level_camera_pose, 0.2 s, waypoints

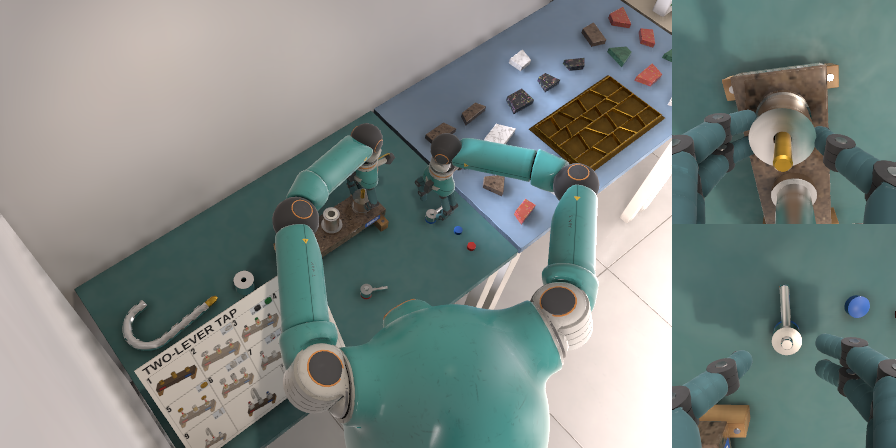R 265 1477 975, 0 100 0, 66 0 -75, 50, tips 0 -34 146, 12 33 147, -12 33 147. L 79 1441 973, 0 100 0, 46 0 -89, 41, tips 0 29 145, 12 -29 146, -12 -28 146. Base. Camera 1545, 1 85 53, 100 -1 0
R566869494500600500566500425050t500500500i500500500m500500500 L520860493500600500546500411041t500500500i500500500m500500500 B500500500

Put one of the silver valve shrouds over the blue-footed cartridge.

L520860493500600500547500412027t500499500i500501500m500501500
